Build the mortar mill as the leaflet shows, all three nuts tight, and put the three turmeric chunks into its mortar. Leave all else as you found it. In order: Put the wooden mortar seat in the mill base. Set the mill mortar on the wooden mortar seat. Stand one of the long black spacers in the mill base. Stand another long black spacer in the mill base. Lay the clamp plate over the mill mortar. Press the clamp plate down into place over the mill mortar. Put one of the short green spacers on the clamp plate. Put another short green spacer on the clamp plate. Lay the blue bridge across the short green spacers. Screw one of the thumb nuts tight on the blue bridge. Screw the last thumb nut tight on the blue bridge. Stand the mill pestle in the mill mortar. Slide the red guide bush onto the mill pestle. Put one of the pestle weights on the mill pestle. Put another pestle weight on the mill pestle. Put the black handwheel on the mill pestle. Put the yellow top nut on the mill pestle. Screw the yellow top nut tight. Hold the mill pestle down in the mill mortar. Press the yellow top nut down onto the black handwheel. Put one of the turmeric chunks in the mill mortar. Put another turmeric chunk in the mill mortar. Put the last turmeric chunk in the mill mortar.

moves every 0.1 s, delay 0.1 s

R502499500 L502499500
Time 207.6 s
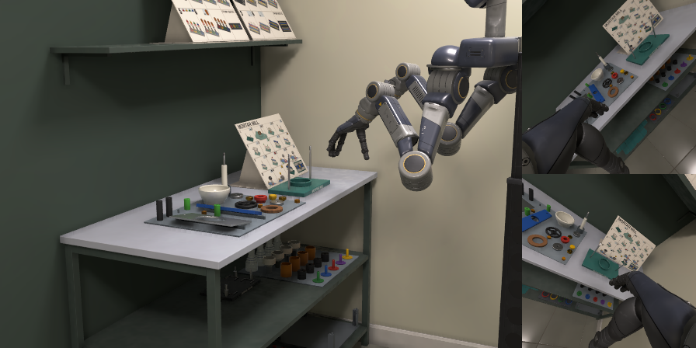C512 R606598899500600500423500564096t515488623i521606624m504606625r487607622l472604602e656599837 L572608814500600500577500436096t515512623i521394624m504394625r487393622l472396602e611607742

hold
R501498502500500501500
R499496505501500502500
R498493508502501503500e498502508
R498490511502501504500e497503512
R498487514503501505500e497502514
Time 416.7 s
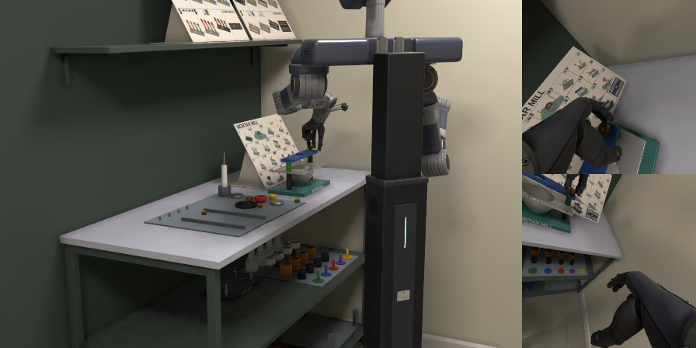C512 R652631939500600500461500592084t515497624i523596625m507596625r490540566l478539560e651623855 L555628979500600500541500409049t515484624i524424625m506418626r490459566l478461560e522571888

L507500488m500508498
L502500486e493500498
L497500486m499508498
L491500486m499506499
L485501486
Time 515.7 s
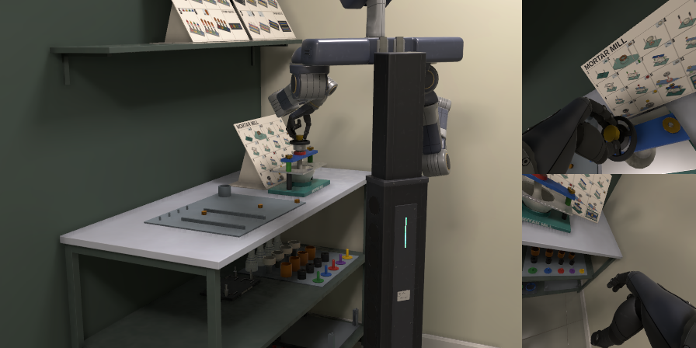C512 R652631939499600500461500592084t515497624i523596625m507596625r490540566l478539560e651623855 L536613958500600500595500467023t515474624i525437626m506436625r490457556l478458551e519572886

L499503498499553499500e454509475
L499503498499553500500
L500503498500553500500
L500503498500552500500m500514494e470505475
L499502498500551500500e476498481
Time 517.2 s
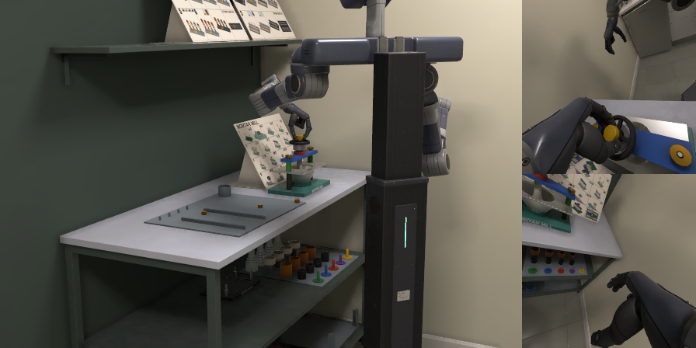C512 R652631939500600500461500592084t515497624i523596625m507596625r490540566l478539560e650623855 L537614958499600499403499477023t517474624i524436626m505436625r490457556l478458551e502569880

hold
L499498498t500471490i498517494m500513495
L500496498t500486497i499508498m500506498
L500496498t501500500i500499500m500501500
L500496498500497501500t501502500i499498500m500499500
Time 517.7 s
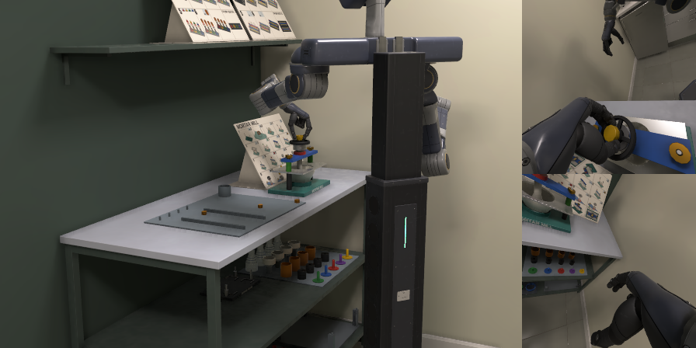C512 R652631939500600500461500592084t515497624i523596625m507596625r490540566l478539560e650623855 L537613958499600499402499479024t516475624i525436626m505436625r490457556l478458551e503568881

L499497498500481501500t501502500i499497500m500497500e482506487
L499498498501465500500t500503499i499497499m500496499
L499499498501458500500t500505499i499492499m500493499r500501502l500501501
L499499499500456500500t499503500m501494500r500502506l501502505
L500500499500456499500i500496500m501497500r500500505l500502504
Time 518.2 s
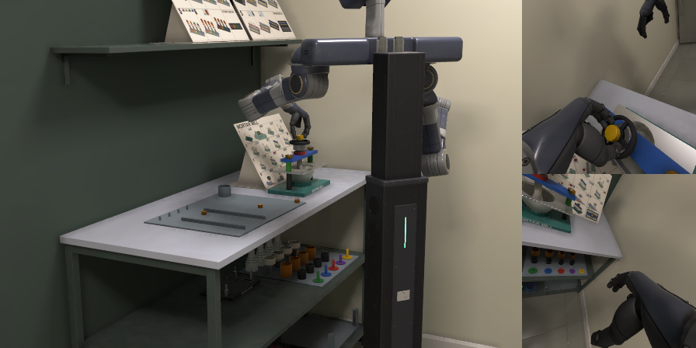C512 R652631939500600500461500592084t515497624i523596625m507596625r490540566l478539560e651623855 L536613958498600499427498432036t516480624i523429625m505429625r490458557l478459551e493573872

L501500499501456499500t499499501r500501503l501502506
L500499499500456500500r500500502
L499499499500455500500r500500502l501501504
L499499500500453500500r500499503
L499499499500450500500r500500502
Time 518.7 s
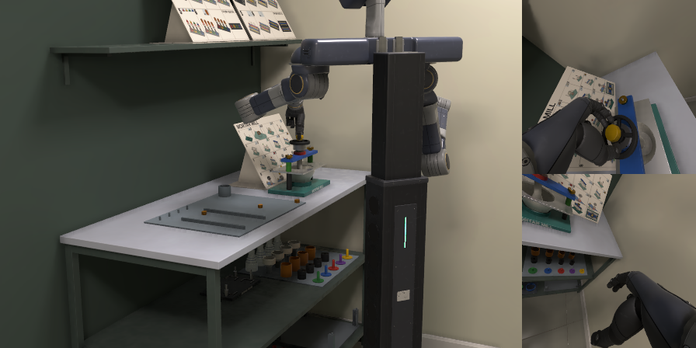C512 R652631939500600500461500592084t515497624i523596625m507596625r490540566l478539560e651623855 L536613958500600498503498400038t515480625i523427625m506427625r490459563l479461559e490575869

L499499499500448501500r500500502e530494525
L500500499500447501500r500501501
L500500498500447501500r500501501
L499500497500447500500r500501501e547489526
L499499497499447500500
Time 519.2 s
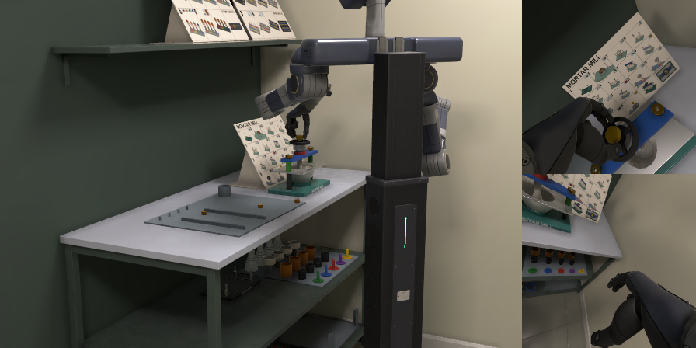C512 R652631939500600500461500592084t515497624i523596625m507596625r490540566l478539560e651623855 L536613958501600500585499447038t515480625i523427625m506427625r490459565l479461560e507573881

L500499497499461500500
L501500496499483501500
hold
L498499498500500500500
hold
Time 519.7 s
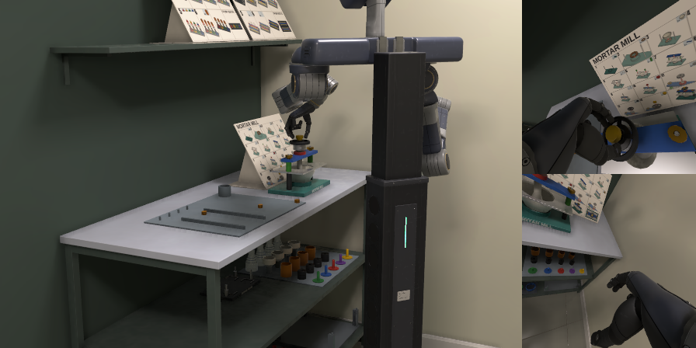C512 R652631939500600500461500592084t515497624i523596625m507596625r490540566l478539560e650623855 L536612958500600500600499491038t515480625i523427625m506427625r490460566l479461560e522569888

Lt500498499
L501500499t500494499i500504500m500504500
L501500499500500501500t500494500
L500500498t500496500i500504500
Lt500502500i500504500m500504500
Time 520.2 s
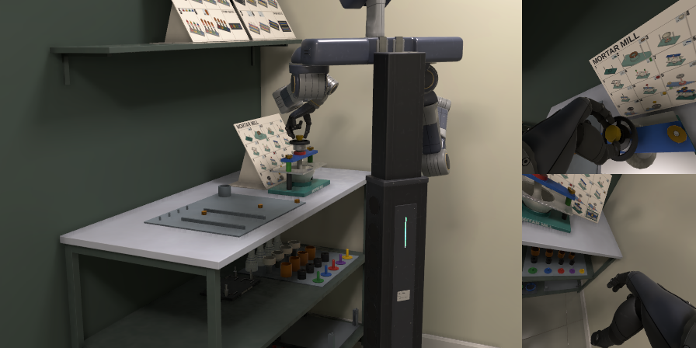C512 R652631939500600500461500592084t515497624i523596625m507596625r490540566l478539560e651623855 L536613958500600500600500490031t515476624i523430625m506431625r490460566l479461560e523569888

L498500498i500504501m500504501
Li500504500
L499500499i500505500m500504500
L500501499i500506500m500506500
L500501499500514500500i500501500
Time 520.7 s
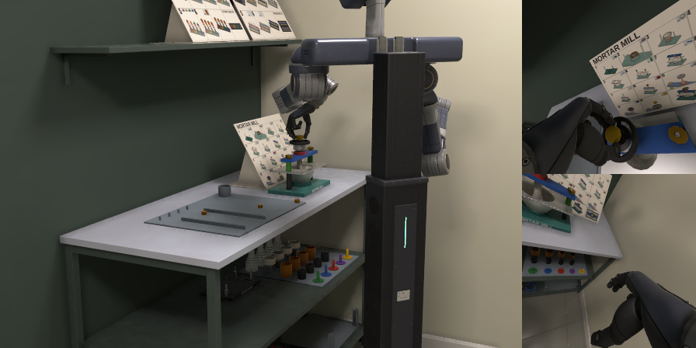C512 R652631939500600500461500592084t515497624i523596625m507596625r490540566l478539560e651623855 L536613958500600500600500491028t515479624i524436626m506436625r490460566l479461560e523569888

L500500499500536500500i500501500m500501500e463509487
L498500498500549500500t500484497i499506497m500504497r500500499l500499499
L498500498500552500500t501472493i498513496m500509495r500500497l501500497
L500500498500552499500t502466488i498518493m499513493e456507474
L502500499500553499500t503468489r500500497l501500497
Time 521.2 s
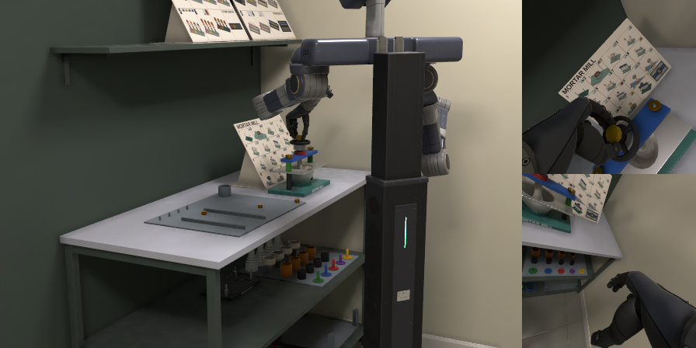C512 R652631939500600500461500592084t515497624i523596625m507596625r490540566l478539560e651623855 L536613958499600500565500424024t515476624i524436626m506439624r490460564l479461558e505574880

L501500499500552500500t503468489i497520493m499514494r500500497l501500497
L501499499500551500500t504469489e475500479
L500499499500548499500r500500497l500500498e481493486
L499500499500544499500
L500500499500542499500m500512495r500499497l500499498
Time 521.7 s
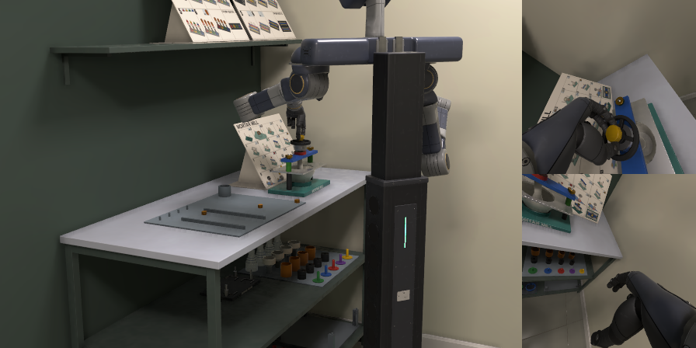C512 R652631939500600500461500592084t515497624i523596625m507596625r490540566l478539560e651623855 L536613958499600500475500403022t514476624i525437626m505441624r490460560l479461554e489574868

L500500498499542499500
L501500498499542499500
L500500498499543500500t505469489i495521492r499499499l500499499
L500500498499544500500
L500500497500540500500
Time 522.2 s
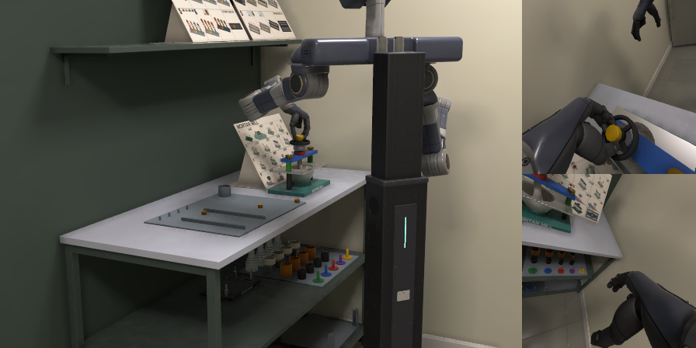C512 R652631939500600500461500592084t515497624i523596625m507596625r490540566l478539560e650623855 L537613958499600500413499451022t514475624i524436626m505440625r490459557l479460552e493573873

L500499497500523500500r500499499l500499499
L499499497500507500500t503472491i498519493m501510495
L499499497500501500500t503470490i498520493m501511495r500499499
Lt503473491i498519493m501510496r500499499
L499500498t503469489i497521492m500512495
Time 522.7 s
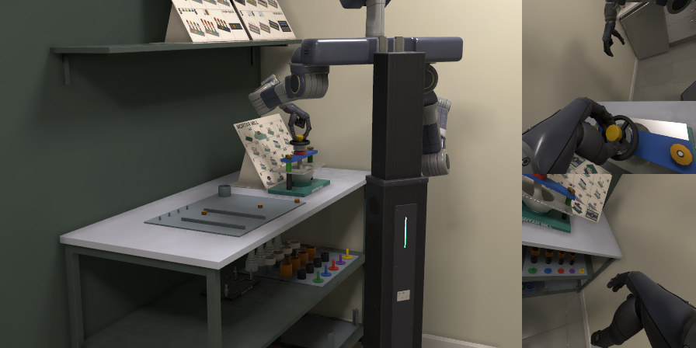C512 R652631939500600500461500592084t515497624i523596625m507596625r490540566l478539560e650623855 L537613958500600500402500479023t515476624i523436626m506440625r490458556l478458551e502568880

Lt503468488i497521492m499512494
L499499498t502477493i498515495m499509496
L499498498t501493499i500504499m500503499
L499497498t500501500i500499500m501499500
Lt500502500i500498500m501498500
L499498498500496500500t500503500i500497500m500497500e495498498
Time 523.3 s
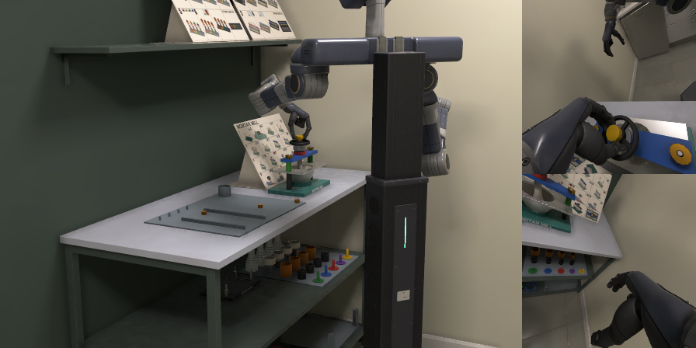C512 R652631939500600500461500592084t515497624i523596625m507596625r490540566l478539560e650623855 L537613958500600500402500478026t515477624i524434626m506439625r490457556l478458551e502568880

L499498499500480501500t500504500i500495500m500495500r500500501e481505486
L499499499500464501500t500505500i500492500m500488500r500501502l500501501
L499499498501457500500t500501500i500494499m500491500r500502506l501502505
L500499498501456499500t500499500i500498499r500501504l500501504
L501499499501456499500l500501503
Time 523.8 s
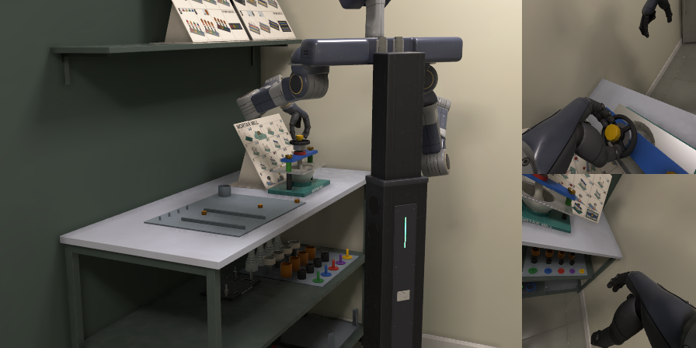C512 R652631939500600500461500592084t515497624i523596625m507596625r490540566l478539560e651623855 L536613958499600500428499431040t515482624i524427626m506427625r490459560l478460554e492572871

L501499500500457499500t500498500r500500502l501502503
L500499499500458499500
L500499499500456500500r500500502
L500499499500453500500r500500502l500500501
L499499499500451501500r500500502
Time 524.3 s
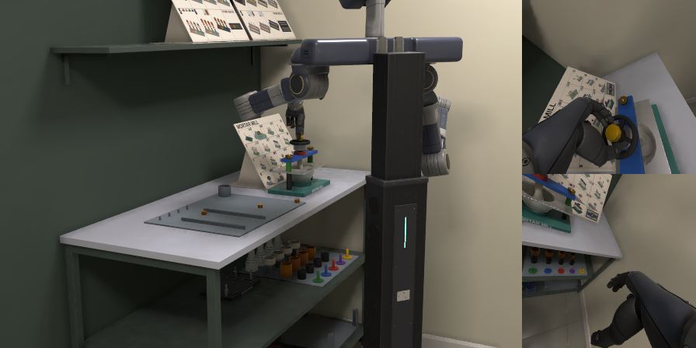C512 R652631939500600500461500592084t515497624i523596625m507596625r490540566l478539560e651623855 L536613958500600500503499400038t515479624i524427625m506427625r490459563l479462558e489573869

L499500499500449501500r500500502l500499501e531495526
L499499499500447501500r500500502
L499499499500446500500l500499501
L500500498500447500500r500501501e550491526
L500500497499447501500
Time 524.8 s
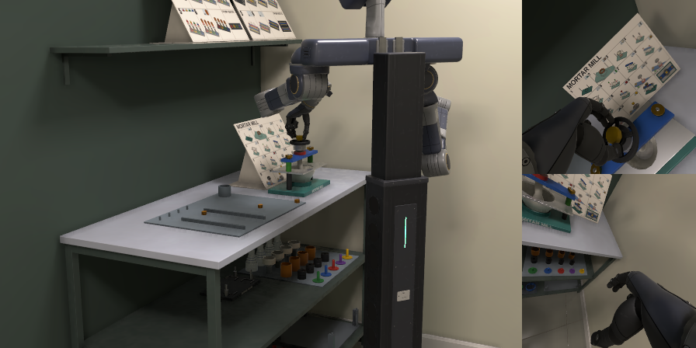C512 R652631939500600500461500592084t515497624i523596625m507596625r490540566l478539560e651623855 L536613959501600501585500447038t515480624i524427625m506427625r490459566l479461559e506571882

L500499496499461501500
L500500496499483500500
hold
hold
L499500497500500500500t500499500m500501500
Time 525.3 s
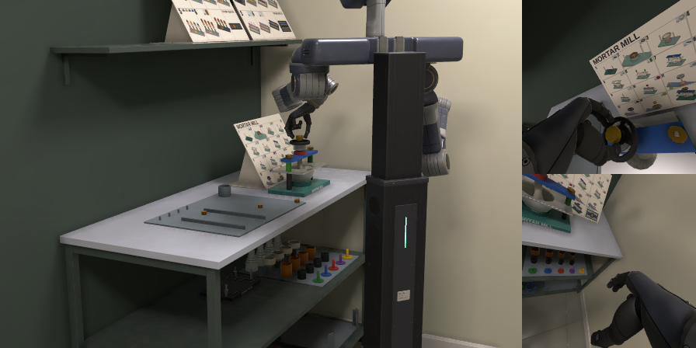C512 R652631939500600500461500592084t515497624i523596625m507596625r490540566l478539560e650623855 L536613958500600500600500490038t515479624i524427625m506427625r490460566l479461559e522568888

L500500498t500495500i500504500m500505500
hold
L500500499t500498500i500504500m500505500
Lt500501500i500504500m500505500
Li500504500m500505500
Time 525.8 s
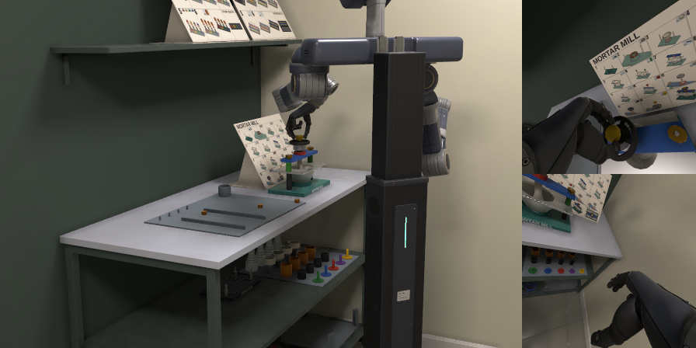C512 R652631939499600500461500592084t515497624i523596625m507596625r490540566l478539560e650623855 L536613958500600500600500490030t515477625i524431625m506432625r490460566l479461559e522568888

Li500504500m500505500
L500500499i500505500m500505500
L500501499500504500500i500505500m500501500
L500501499500522500500t501497500i500501500m500501500
L499501499500542500500t501484497i499504499m500506498r500500499l500500499e456508484
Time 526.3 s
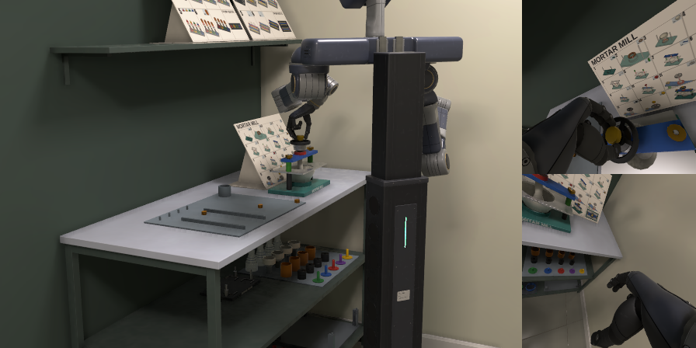C512 R652631939500600500461500592084t515497624i523596625m507596625r490540566l478539560e650623855 L536613958500600500599500483028t515480625i524437626m506437626r490460566l479461559e522568888

L498500499500551500500t502473492i498509496m500512494r500500497l501500497
L499500498500553499500t502466488i498515494m499516492
L500500498500553499500r500500497e457506473
L501499499500552500500i498517494m499517492r500500497l501499498
L501499499500550500500l501499498
